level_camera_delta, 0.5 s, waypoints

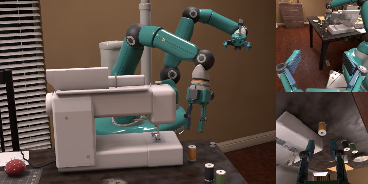R 181 428 1255, -18 95 -27, 83 0 -55, 38. L 474 240 1878, -32 24 -92, -95 -7 31, 96. Camera 542, -1 23 97, 100 3 0

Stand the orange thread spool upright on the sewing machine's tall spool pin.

R493575488
